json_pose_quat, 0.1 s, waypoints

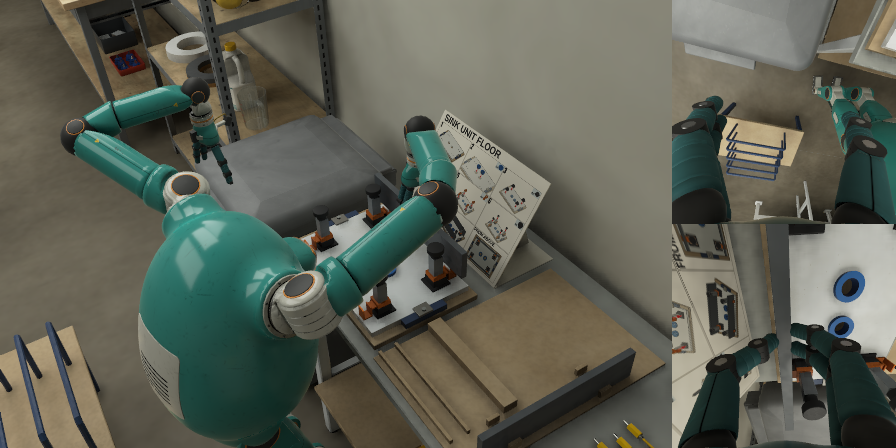R 532 -12 1011, -4 2 -100, -98 18 4, 10, tips 0 -14 145, 12 13 146, -12 13 146. L 221 454 1075, 0 0 -100, 0 -100 0, 126, tips 0 75 145, 12 -74 147, -12 -74 147. Base. Camera -443 -1043 2158, 44 63 -64, 77 -63 -9
{"right": {"position": [0.532, -0.012, 1.011], "rotation": [0.010, 0.640, -0.768, -0.019], "gripper": 0.010, "thumb": [0.000, -0.014, 0.145], "index": [0.012, 0.013, 0.146], "middle": [-0.012, 0.013, 0.146]}, "left": {"position": [0.221, 0.454, 1.075], "rotation": [0.000, 1.000, 0.000, -0.001], "gripper": 0.126, "thumb": [0.000, 0.075, 0.145], "index": [0.012, -0.074, 0.147], "middle": [-0.012, -0.074, 0.147]}, "base": [0.000, 0.000, 0.000]}

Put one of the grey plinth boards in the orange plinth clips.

{"right": {"position": [0.532, -0.012, 1.010], "rotation": [0.006, 0.640, -0.768, -0.009], "gripper": 0.000, "thumb": [0.000, 0.009, 0.132], "index": [0.012, -0.005, 0.138], "middle": [-0.012, -0.008, 0.136]}, "left": {"position": [0.221, 0.454, 1.076]}}
